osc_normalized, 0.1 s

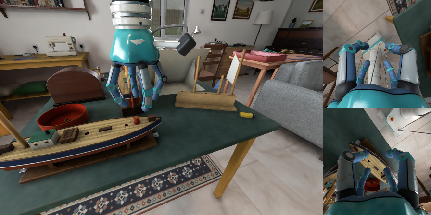R 382 -109 216, 0 1 -100, 4 100 1, 52, tips 0 -33 123, 32 0 123, 0 32 123, -33 0 123. L 322 330 146, 0 0 -100, 100 8 0, 53, tips 0 33 123, 33 0 123, 0 -34 123, -33 0 123. Base. Head -28 32. Camera 157 -42 338, 75 -40 -53, -47 -88 0

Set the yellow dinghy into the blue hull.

[-0.005, 0.000, 0.002, 0.000, 0.000, 0.000, 0.19, 0.000, 0.000, 0.000, 0.000, 0.000, 0.000, 0.000, 0.000, 0.000, 0.000, 0.000, 0.000, -0.005, 0.000, 0.001, 0.000, 0.000, 0.000, 0.16, 0.000, 0.000, 0.000, 0.000, 0.000, 0.000, 0.000, 0.000, 0.000, 0.000, 0.000, 0.000, 0.100, -0.005, -0.020, 0.000, 0.000]
